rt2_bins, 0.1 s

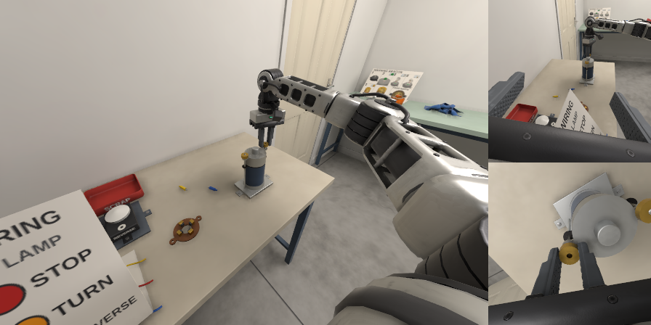R 543 -368 182, 0 0 -100, 9 100 0, 23. L 331 315 444, 46 -87 -18, -87 -40 -29, 110. Base. Head -29 36. Camera 116 -43 477, 71 -39 -59, -49 -87 0

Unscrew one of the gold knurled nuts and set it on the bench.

0 128 128 128 128 128 130 255 128 128 128 128 128 128 0 128 128 128 128 128
